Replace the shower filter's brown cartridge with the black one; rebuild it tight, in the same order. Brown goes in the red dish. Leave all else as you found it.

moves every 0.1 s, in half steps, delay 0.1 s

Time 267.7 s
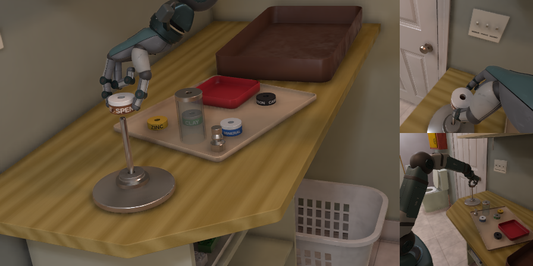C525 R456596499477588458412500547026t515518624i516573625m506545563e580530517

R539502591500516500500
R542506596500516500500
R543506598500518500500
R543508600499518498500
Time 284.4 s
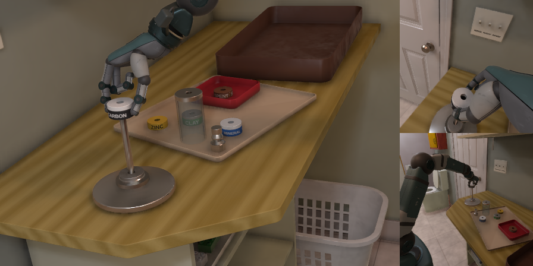C525 R455598496478588457411500546025t515518624i516573625m507544563e579531516

R500508500
R500508500
R500508500
R500508500
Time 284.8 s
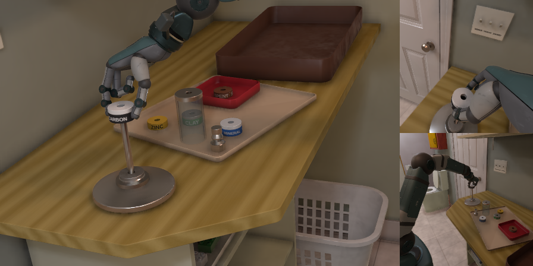C525 R455600496478588457411500546025t515518624i516573625m507544563e578532516

R500510500
hold
hold
hold
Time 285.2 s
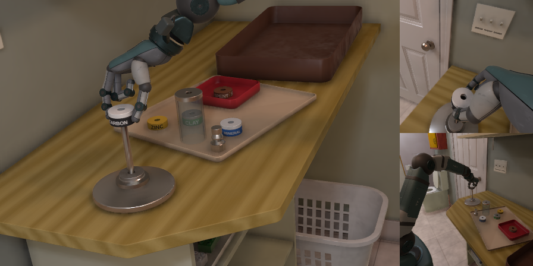C525 R455602496478588457411500546025t515518624i516573625m507544563e578532516

R500510500
R500518500
R500524500
R500528500
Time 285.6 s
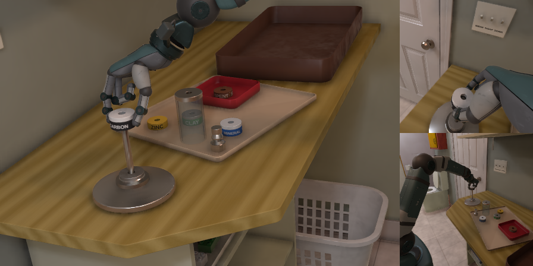C525 R455604496478588457411500546025t515518624i516573625m507544563e577532516

R500542500
R500552500
R500558500
R500560500
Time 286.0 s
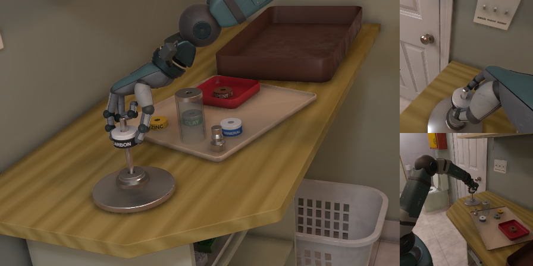C525 R455614496478588457411500546025t515518624i516573625m507544563e575534516

R500556500
R502550499
R500534500
R500522500
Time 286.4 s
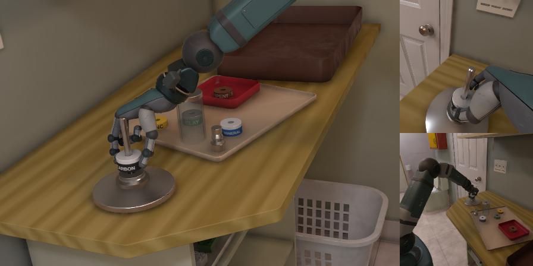C525 R455625496478588457411500546025t515518624i516573625m507544563e571538516

R500510500
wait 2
Rt500508499i501492499
Rt499500500i500499500
Rt500498500i500502500
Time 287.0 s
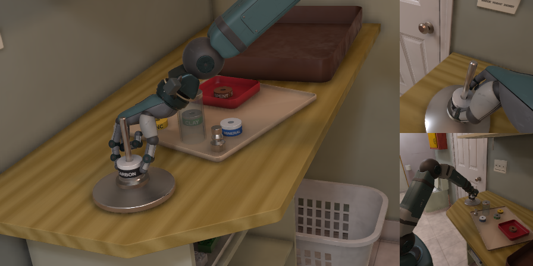C525 R455627496478588457411500546025t515518624i516573625m507544563e569539515

Rt500496500i500504500
Rt501492500i500509500m500499503
Ri500509500m500500506
Rt500496500i500506500m500498507
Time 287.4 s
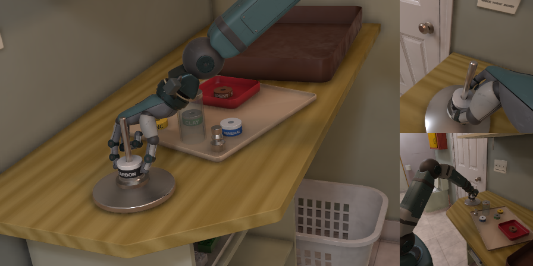C525 R455627496478588457411500546030t515515624i516576625m507544563e569539515

Rm500500506
Rm500500505
hold
Rm500500503
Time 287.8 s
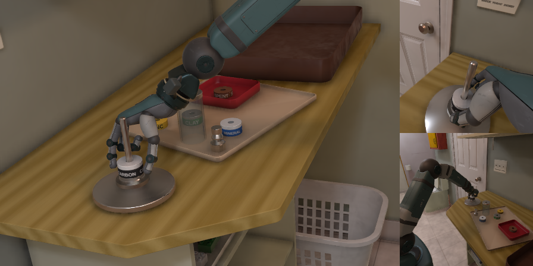C525 R455627496478588457411500546039t515510624i515584625m507543572e569539515

hold
hold
R500484500
R500464500
R502446501
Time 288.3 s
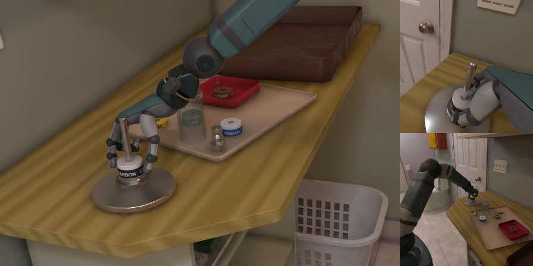C525 R455626496478588457411500546039t515510624i515584625m507543574e570538515

R501436502
R500432500
R500434500
R500432500
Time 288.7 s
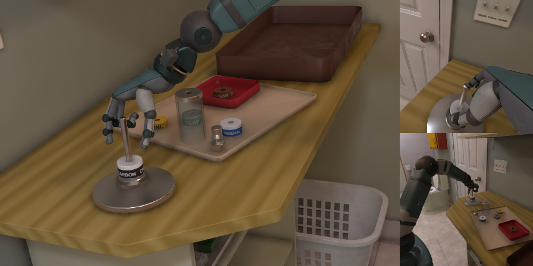C525 R455613496478588457411500546039t515510624i515584625m507543574e575534516

R500436500
R499446504
R502462514500502500500
R505480538500506500500
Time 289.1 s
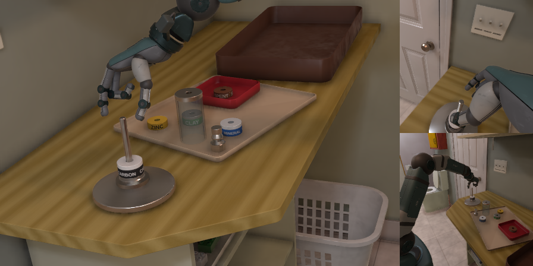C525 R455600497478588457411500546039t515510624i515584625m507543574e578531516

R508496564500510500500
R508508585500514500500
R509514597500516500500
R511520601500516500500
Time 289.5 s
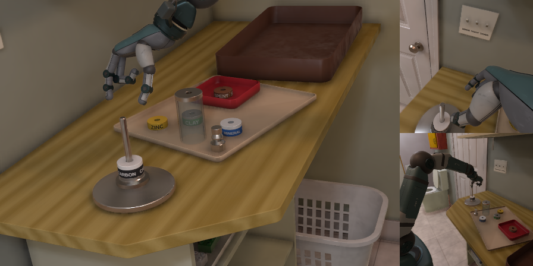C525 R456598509475588459415500552039t515510624i515584625m507543574e581530520

R511524601500518500500
R511526603500518500500
R511528601500516500500
R510530599500516500500
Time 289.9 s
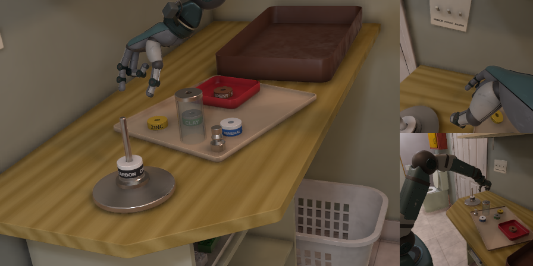C525 R458602531470588462422500563039t515510624i515584625m507543574e582529526

R511534595500516500500
R511538588500514500500
R509542583502514499500
R507550575502512499500
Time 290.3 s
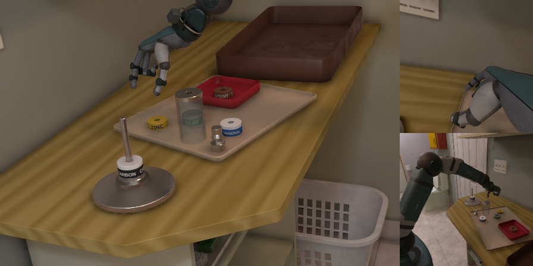C525 R460610551465588466430500572039t515510624i515584625m507543574e580531532

R507554567500510500500
R507560552500508500500
R507562538500506500500
R505554524
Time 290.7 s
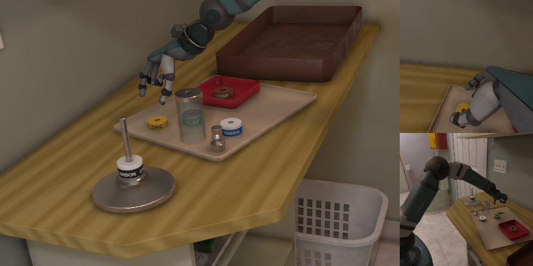C525 R461622565463588469436500577039t515510624i515584625m507543574e576535537

R501542512500502500500
R502522506
R501506502
hold
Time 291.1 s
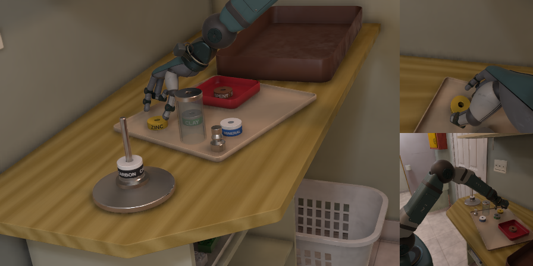C525 R462631568463588470437500578039t515510624i515584625m507543574e572539539

hold
R498512501
R498524501
R500530500
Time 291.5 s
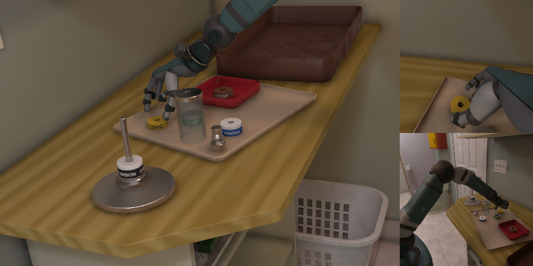C525 R462632568463588470437500578039t515510624i515584625m507543574e572539540

R500524500
R500512500
hold
hold
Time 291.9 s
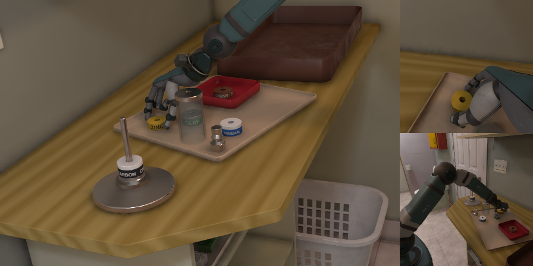C525 R462637568463588470437500578039t515510624i515584625m507543574e570541540

hold
Rt500505500i500495500
hold
Ri500495500
Rt500504500i500495500
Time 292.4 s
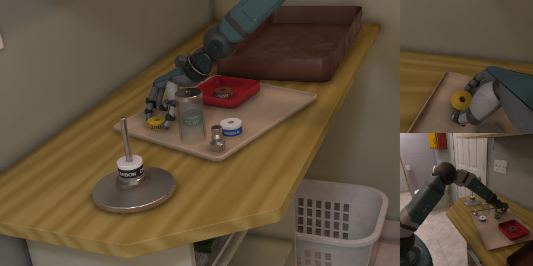C525 R462637568463588470437500578033t515514624i515580625m507543574e570541540

Ri500495500
Rt500504500i500495500
Rt500504500i500495500
Rt500499500i500499500
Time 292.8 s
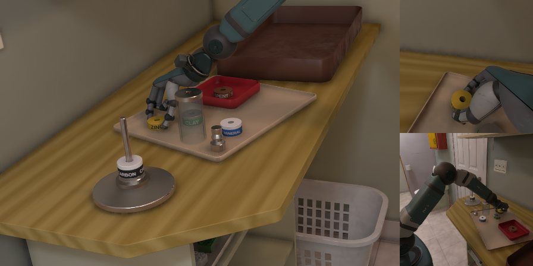C525 R462637568463588470437500578027t515517624i515575626m507543574e570541540

Rt500505499i500494499m500500499
Rt501512498i501489497m500500497
Rt501517497i501485496
Ri502486497m500500497
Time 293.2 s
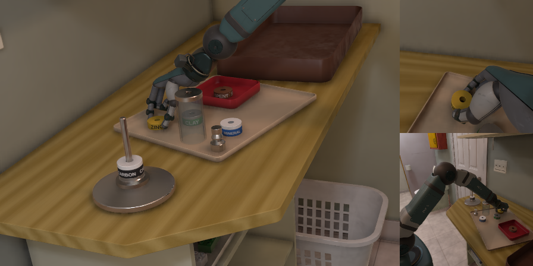C525 R462637568463588470437500578025t515517624i515572625m507543573e570541540

R500490500t501516497i502485497m500500497
R500474500m500500497
R500450492500498500500m500500497
R498426480500496500500m500500497
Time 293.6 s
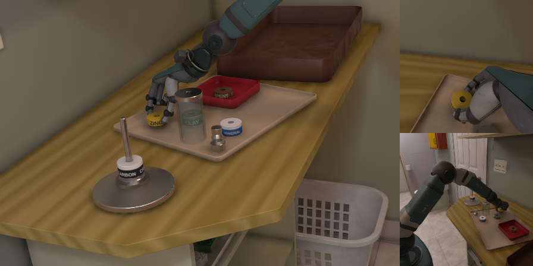C525 R462633568463588470437500578025t515518624i516572625m507543569e571540540

R497418461500494500500
R495422439500490500500m500500497
R492430421500486500500
R490440414500484500500
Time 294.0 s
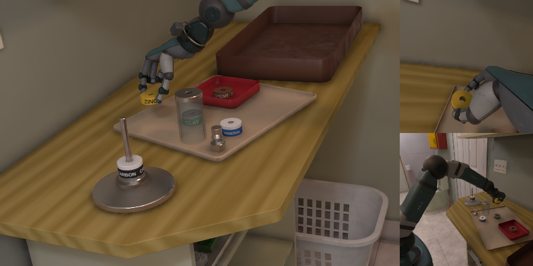C525 R461616557464588468433500574025t515518624i516572625m507543566e577534535

R490448407500484500500m500501498
R489454403500484500500
R488460399500484500500
R489464397500484500500
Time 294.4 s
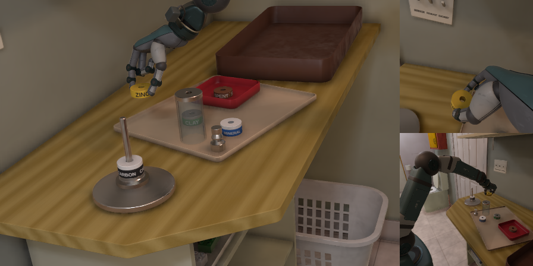C525 R459606540468588465425500567025t515518624i516572625m507544564e581530528

R489468399500484500500
R490470401500484500500
R489474403500484500500
R490478407500484500500
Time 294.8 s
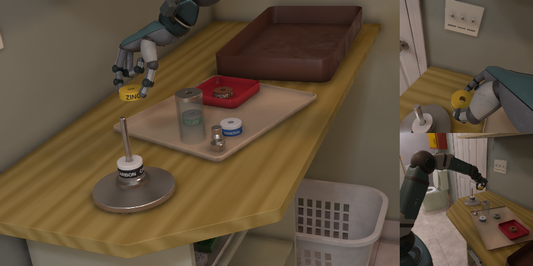C525 R457598516473588460417500555025t515518624i516572625m507544563e582529523

R491484413500486500500
R492492423498488501500
R494504443498492501500
R498518471500496500500
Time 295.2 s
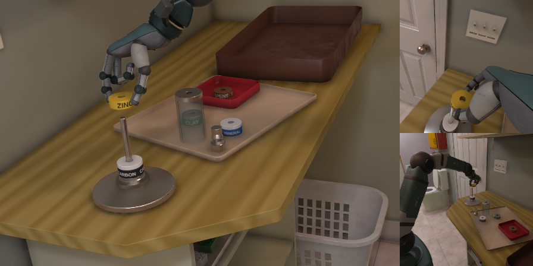C525 R455595499477588458412500547025t515518624i516572625m507544563e580530518

R499518490
hold
R502502499
R502500499500500500500
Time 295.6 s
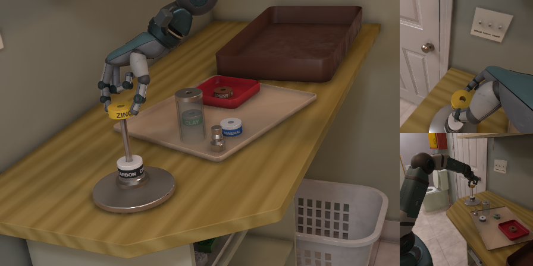C525 R455598496478588458411500546025t515518624i516572625m507544563e578531516

hold
R500500500
R500502500
R500506500
R500508500
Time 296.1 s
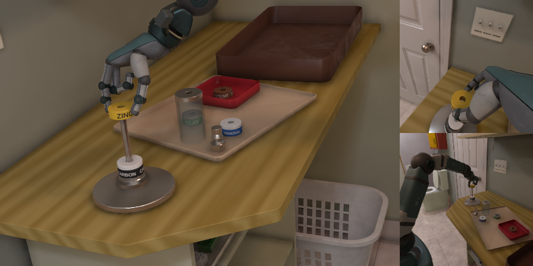C525 R455599496478588457411500546025t515518624i516572625m507544563e579531516

R500508500
R500508500
R500508500
R500508500
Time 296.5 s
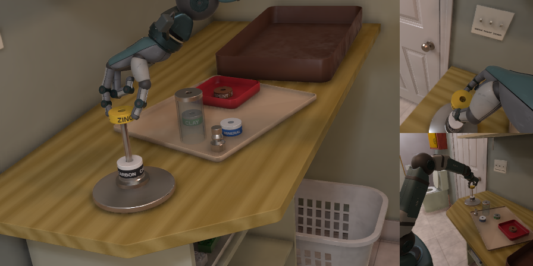C525 R455600496478588457411500546025t515518624i516572625m507544563e578532516

R500506500
R500504500
hold
hold
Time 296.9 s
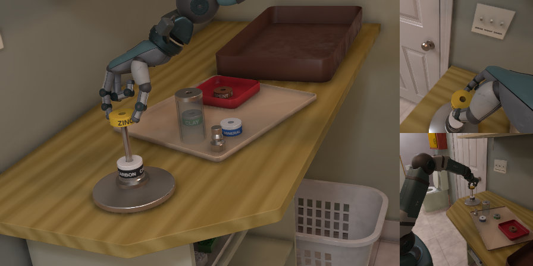C525 R455602496478588457411500546025t515518624i516572625m507544563e578532516

hold
R501512502
R501526502
R500544500
R500558500
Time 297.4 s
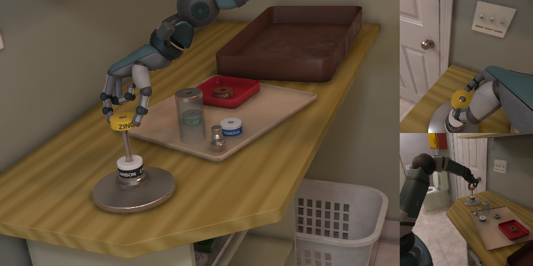C525 R455605496478588457411500546025t515518624i516572625m507544563e577532516

R500564500
R500560500
R500544500
R500528500
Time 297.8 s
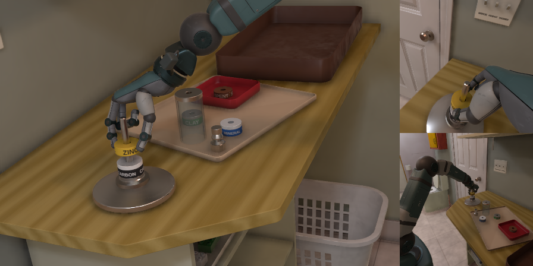C525 R455618496478588457411500545025t515518624i516572625m507544563e573536516

R501514502
hold
hold
hold
